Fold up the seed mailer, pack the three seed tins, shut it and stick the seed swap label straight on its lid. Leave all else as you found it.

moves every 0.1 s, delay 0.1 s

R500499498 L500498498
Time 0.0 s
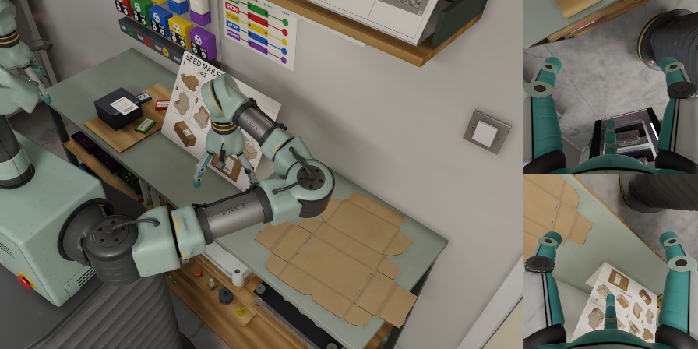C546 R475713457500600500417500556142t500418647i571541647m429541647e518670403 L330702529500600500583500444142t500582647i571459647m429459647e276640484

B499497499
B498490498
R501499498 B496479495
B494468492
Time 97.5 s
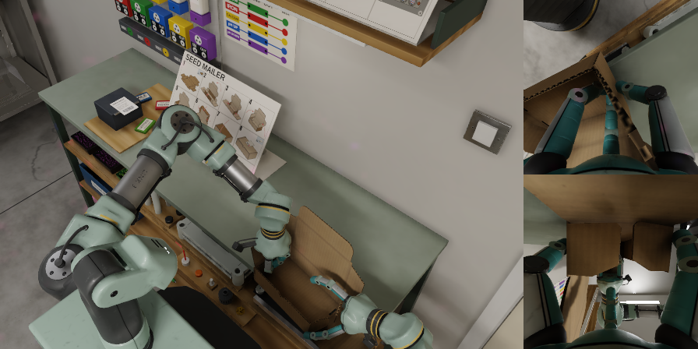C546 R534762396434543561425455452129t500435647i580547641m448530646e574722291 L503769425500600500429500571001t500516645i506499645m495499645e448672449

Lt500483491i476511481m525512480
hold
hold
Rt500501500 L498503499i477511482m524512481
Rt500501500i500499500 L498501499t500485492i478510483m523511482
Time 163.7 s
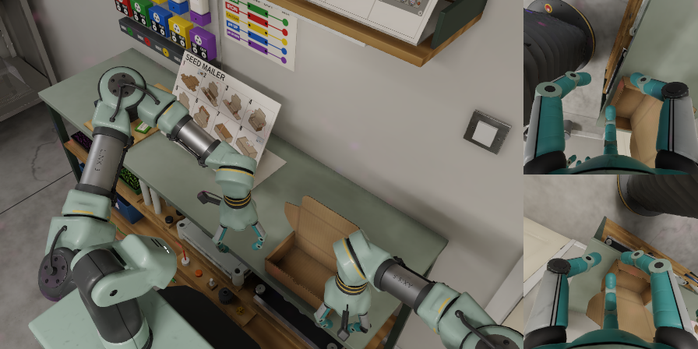C546 R537735369499600501427499569034t500476646i522513647m478512647e572656312 L483735421500600500489500599065t500540647i535480647m465480647e424647448

B495535476
B495544471
B494552466
B493558461
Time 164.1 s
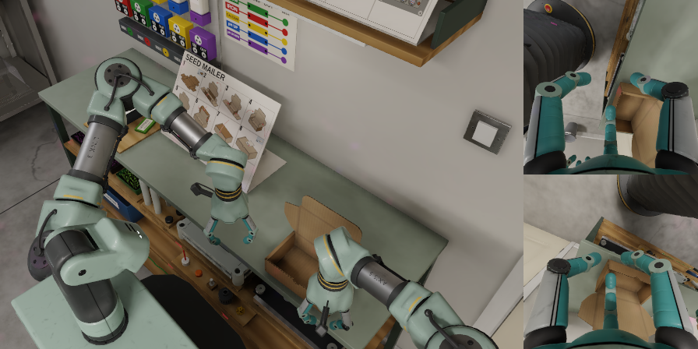C546 R528735372499600501432499573034t500476646i522513647m478512647e561656312 L477735427500600500496500600065t500540647i535480647m465480647e420647457

B492563457
B492568455
B492572453
B492574451
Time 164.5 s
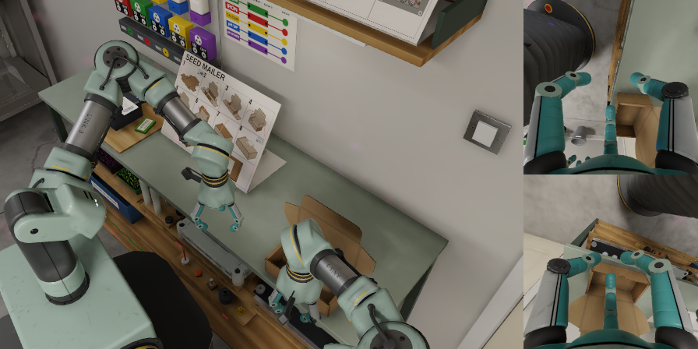C546 R513735377499600501441499581034t500476646i522513647m478512647e539656313 L469735438500600500508500600065t500540647i535480647m465480647e417647474

B492574450
B492574451
B492572452
B492569454
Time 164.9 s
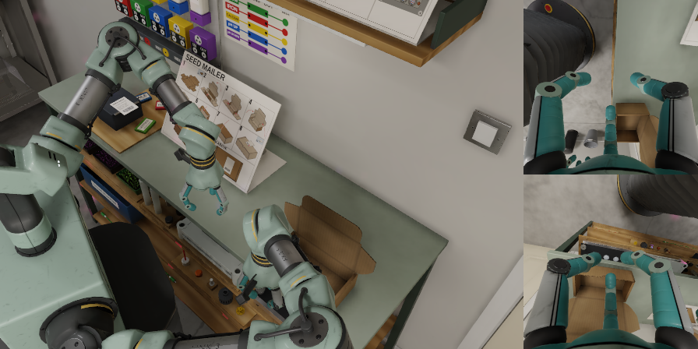C546 R496735386499600501453499588034t500476646i522513647m478512647e514657318 L461735453500600500522500598065t500540647i535480647m465480647e414647494

B492564457
B493559461
B494553465
B494546470
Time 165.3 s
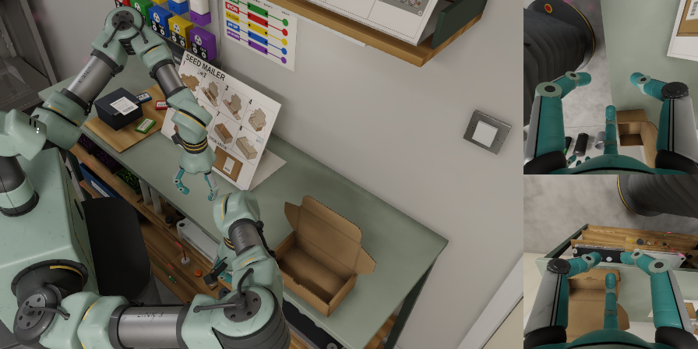C546 R481735396499600501465499594034t500476646i522513647m478512647e488657328 L455735467500600500534500594065t500540647i535480647m465480647e415647516

B495537475
B496528481
B498519487
B498510493
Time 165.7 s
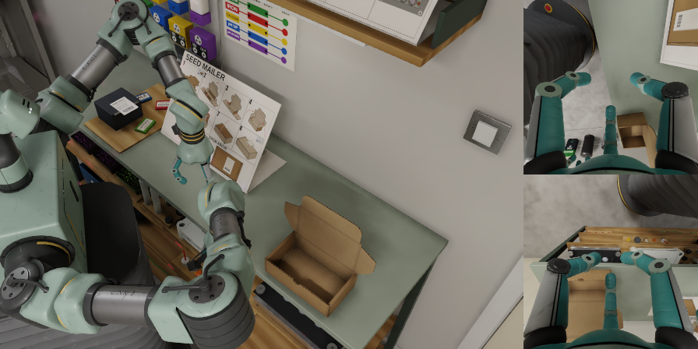C546 R476735401499600501470499595034t500476646i522513647m478512647e479657332 L453735473500600500539500592065t500540647i535480647m465480647e416647524

hold
hold
hold
hold
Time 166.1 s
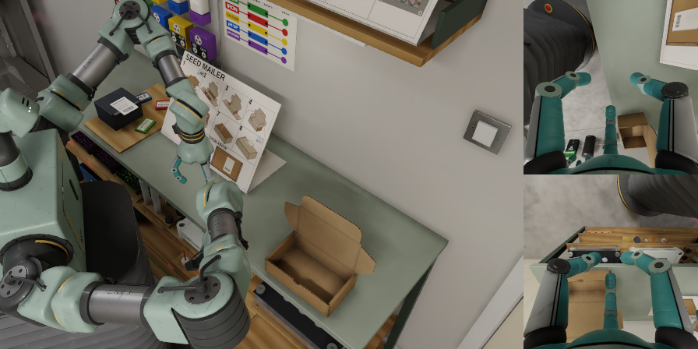C546 R475735400499600501471499596034t500476646i522513647m478512647e477657333 L454735473500600500540500592065t500540647i535480647m465480647e416647525

hold
L490499521
L481498541
L473498558e447516544
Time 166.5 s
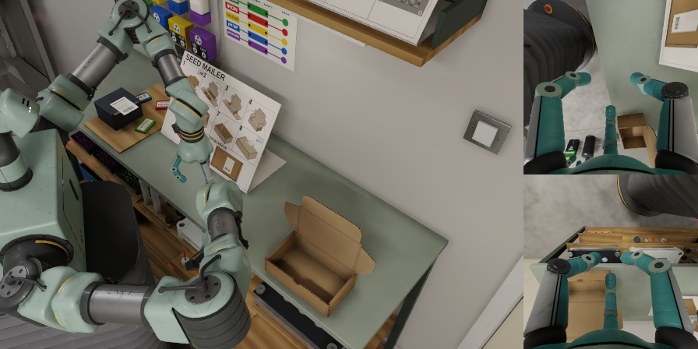C546 R475735401499600501471499596034t500476646i522513647m478512647e477656333 L452735477500600500540500592065t500540647i535480647m465480647e412648529

L469498564e440526547
L469499566e437533545
L470499566e436536539
L470499565e436537533
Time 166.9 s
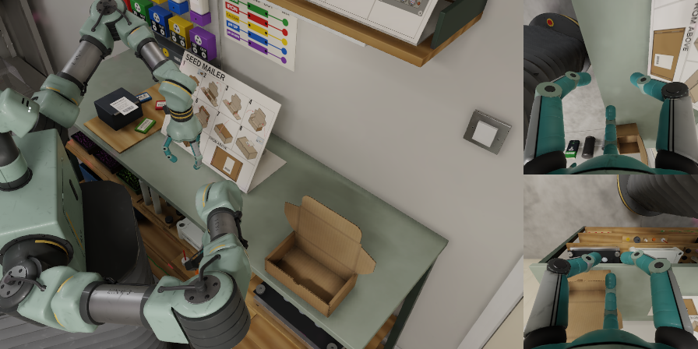C546 R475735401499600501470499596034t500476646i522513647m478512647e477656333 L443734496501600499540500592065t500540647i535480647m465480647e397654541

L470498564e437538527
L470498564e439538521
L470498565e441536515
L470499565e445535510
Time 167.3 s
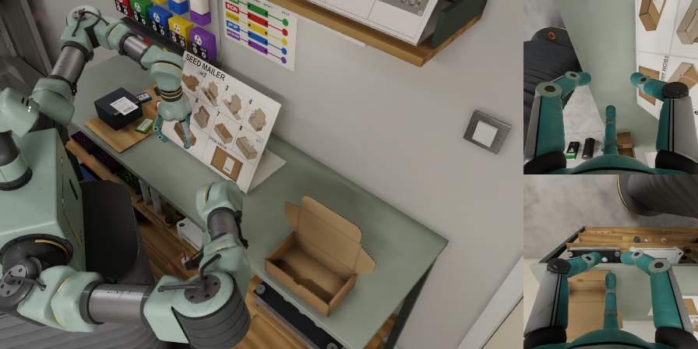C546 R475735401499600501471499596034t500476646i522513647m478512647e477656333 L434734516501600499540500592065t500540647i535480647m465480647e375666550

L471498566
L471498565
L471497565
L470498565
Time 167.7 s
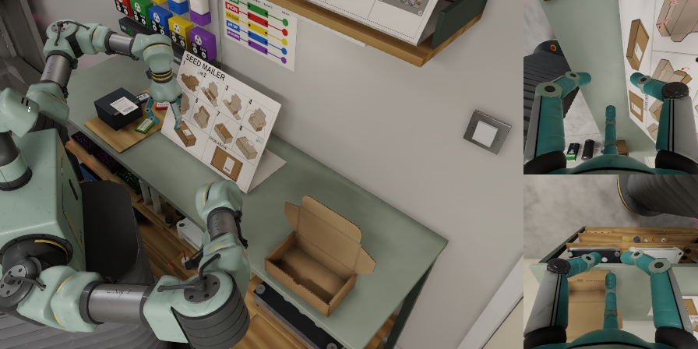C546 R475735401499600501471499596034t500476646i522513647m478512647e477657333 L424734540501600499540501592065t500540647i535480647m465480647e354679553

L470497565
L470497565
L471497565
L471497565
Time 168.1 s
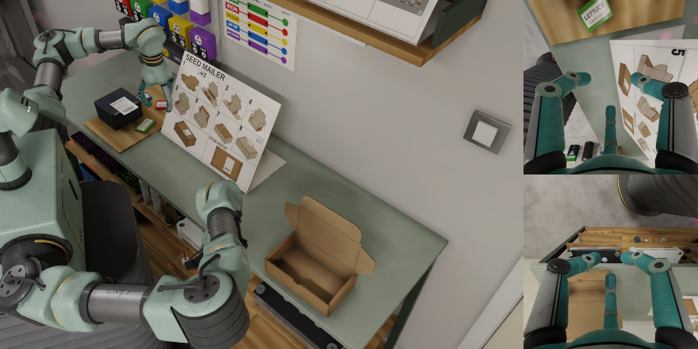C546 R475735401499600501471499596034t500476646i522513647m478512647e477657333 L416734558501600499540501592065t500540647i535480647m465480647e346685552

L471497565
L470497565
L471498565
L475505564
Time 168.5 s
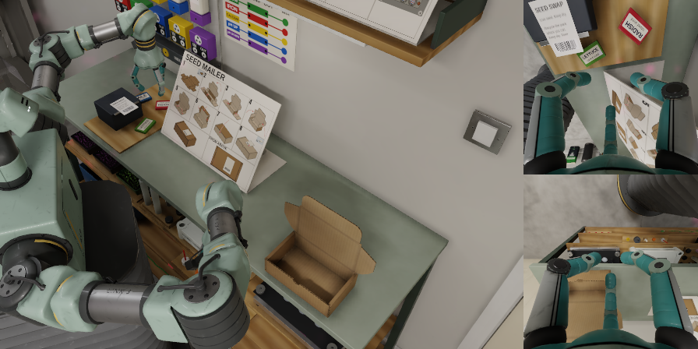C546 R475735401499600501471499596034t500476646i522513647m478512647e477657333 L406734579501600499540501592065t500540647i535480647m465480647e343688551

L481514561
L495529551
L506540539
L510535523
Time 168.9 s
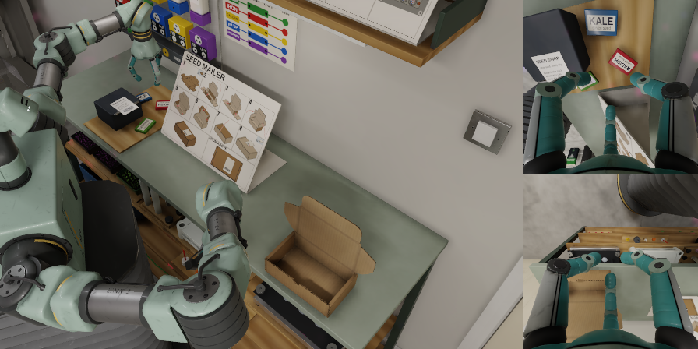C546 R475735401499600501471499596034t500476646i522513647m478512647e477657333 L401742599500600499540501592065t500540647i535480647m465479647e349685553

L508521511
L504506503
hold
hold
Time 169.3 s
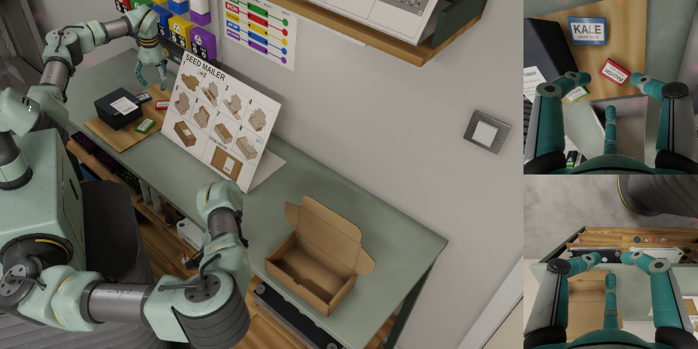C546 R475735401499600501471499596034t500476646i522513647m478512647e477657333 L403748603500600500540500592065t500540647i535480647m465479647e353684553

hold
hold
L500498499500501500500
L500497498
hold
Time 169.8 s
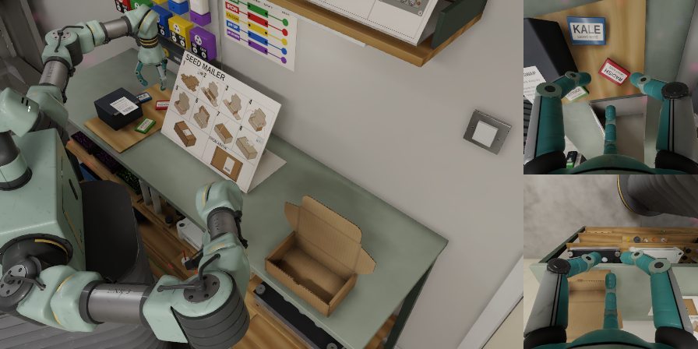C546 R475735401499600501471499596034t500476646i522513647m478512647e477657333 L404748603500600500540500592065t500540647i535480647m465479647e353684553

hold
hold
hold
L501515498500501500500
L502532497500503500500
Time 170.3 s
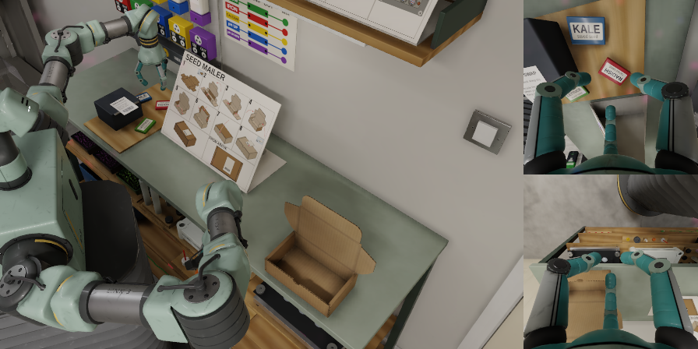C546 R475735401499600501471499596034t500476646i522513647m478512647e477657333 L404747603500600500541500591065t500540647i535480647m465479647e353684553

L502547496500505500500
L502549496500505500500
L501541497
L500531498
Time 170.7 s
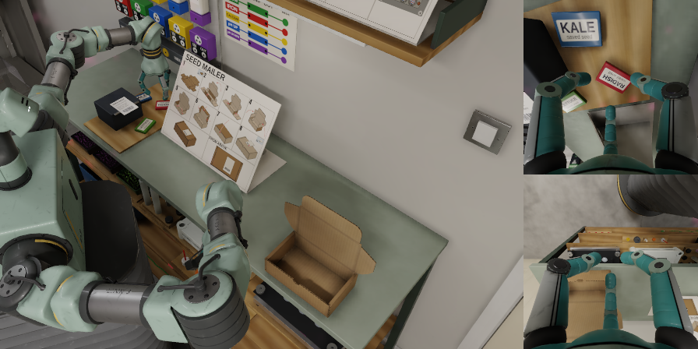C546 R475735401499600501471499596034t500476646i522513647m478512647e477657333 L405762602500600499545501589065t500540647i535480647m465479647e356687554

L499523498501501499500
L499518498
L499512498
hold
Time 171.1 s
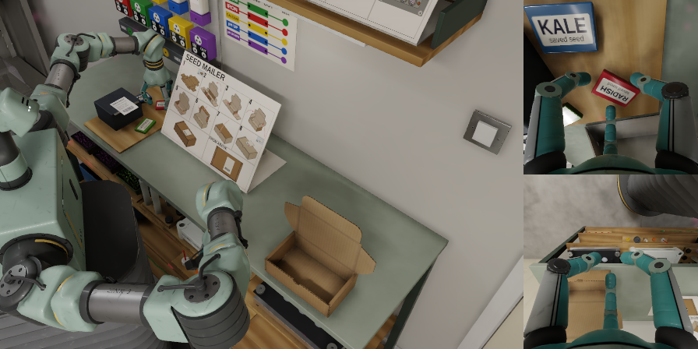C546 R475735401499600501471499596034t500476646i522513647m478512647e477657333 L405769602500600500546500589065t500540647i535480647m465479647e357688554

L500500499500500500500
hold
hold
Lt500495500i496502500m503502500
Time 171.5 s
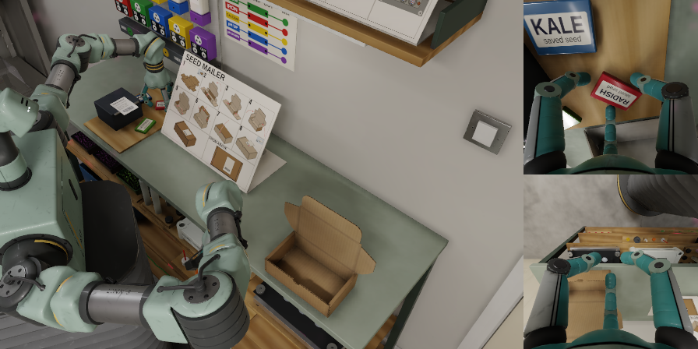C546 R475735401499600501471499596034t500476646i522513647m478512647e477657333 L405771602500600500546500589065t500540647i536479646m465479646e358689554

Lt500489500i490506500m510506500
Lt500495500
Lt500494500i496502500m504503500
Lt500498500i499500500m501501500
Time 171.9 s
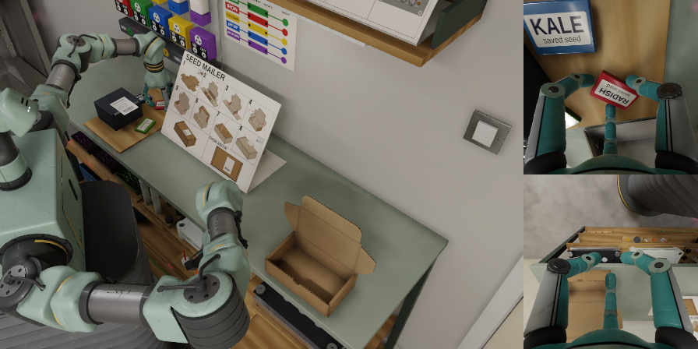C546 R475735401499600501471499596034t500476646i522513647m478512647e477657333 L405771602500600500546500589051t500534647i529483646m470482647e358689554

Lt500494499i497502499m504504499
Lt500492497i492505497m509507497
Lt500489496i489507496m512509495
Li490506497m512509496
Lt500491497m511508496
L498498499
L498492499
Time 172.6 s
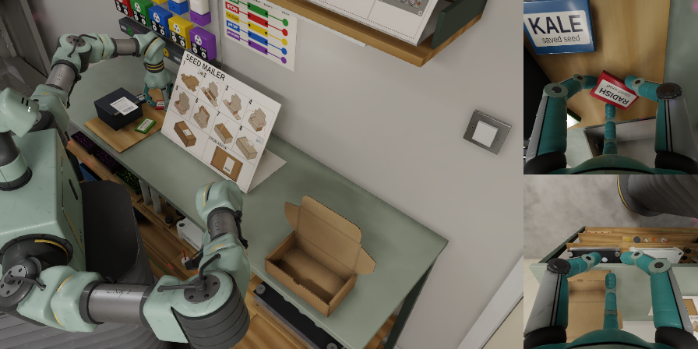C546 R475735401499600501471499596034t500476646i522513647m478512647e477657333 L405771602500600500546500589048t500532646i527485646m471482646e358689554

L499482499
L500465498
L500450498
L499440498
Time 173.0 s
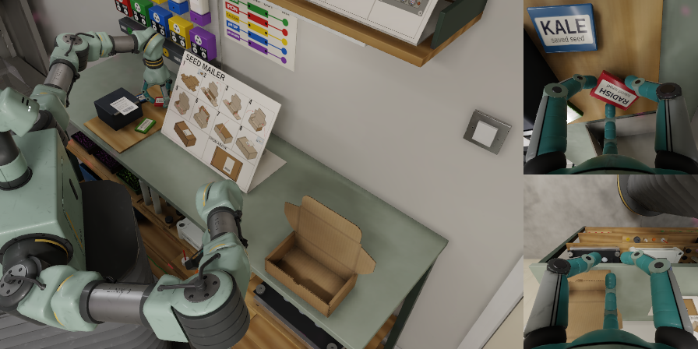C546 R475735401499600501471499596034t500476646i522513647m478512647e477657333 L405765602500600500546500589048t500532646i527485646m471483646e357688554

L499440498
L500455498
L499474499
Li491505497m511509496
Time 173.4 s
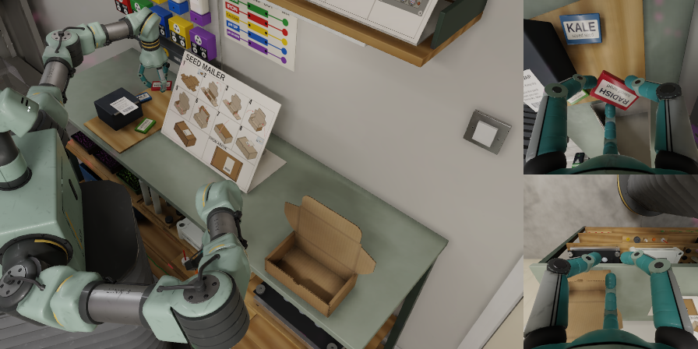C546 R475735401499600501471499596034t500476646i522513647m478512647e477657333 L405748602501600500546500589048t500532646i527485646m471483646e353685553

hold
hold
hold
L489483486500499500500
L480468473500498500500
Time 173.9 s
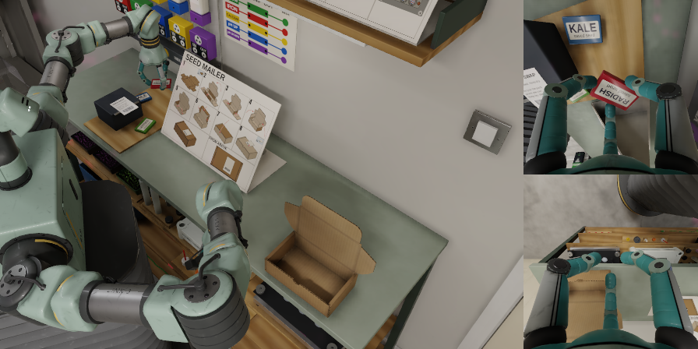C546 R475735401499600501471499596034t500476646i522513647m478512647e477657333 L405747602500600500546500589048t500532646i527485646m471483646e353685553

L480460457500497500500
L488464447500496500500
L504476439500496500500
L518486436
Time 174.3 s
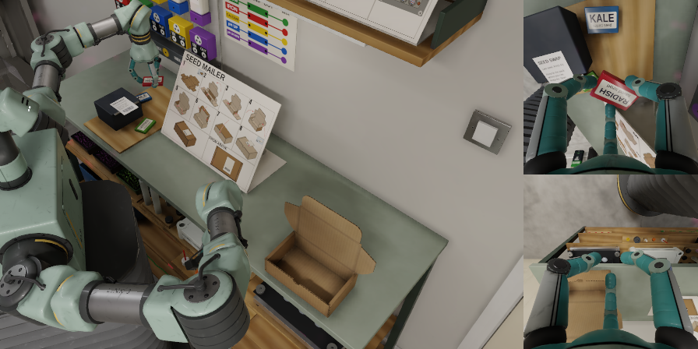C546 R475735401499600501471499596034t500476646i522513647m478512647e477657333 L400738592500600500544500590048t500532646i527485646m471483646e342688551

L527494434500497501500
L530497434499497501500
L530498434499496500500
L530498434499496500500m510510496
